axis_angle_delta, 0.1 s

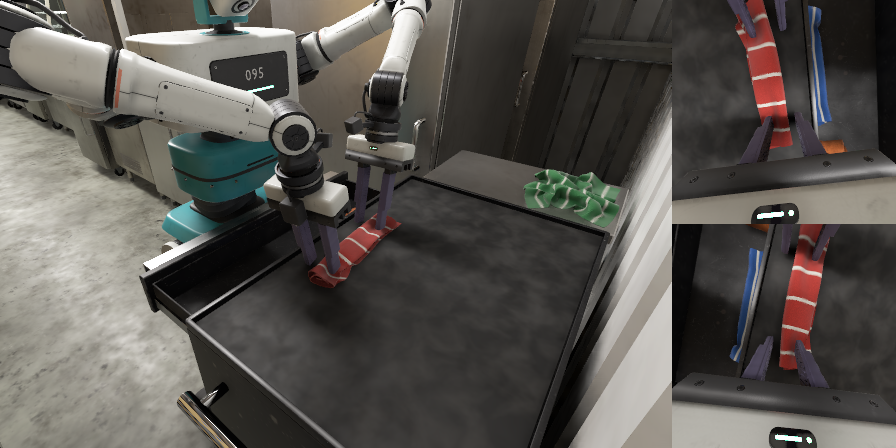R 436 -138 978, 2 21 -98, 100 8 4, 40. L 428 30 979, 4 -21 -98, -100 -1 -4, 41. Base. Camera 780 -538 1382, -52 67 -53, 79 61 0

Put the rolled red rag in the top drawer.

right position: 0.0 -0.1 -0.1; rotation: 0.00 1.00 0.03 0.6; gripper: 3.2
left position: 0.0 0.0 -0.3; rotation: -0.02 1.00 -0.04 0.5; gripper: 3.4
